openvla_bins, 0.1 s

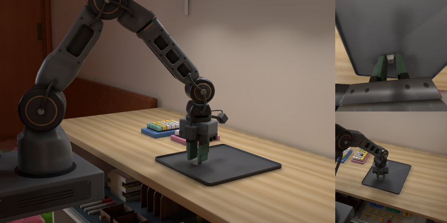R 84 124 1248, -1 98 21, 80 14 -59, 24. Base. Camera 407, 2 -98 -21

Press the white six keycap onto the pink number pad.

128 130 128 128 128 128 65 128 128 128
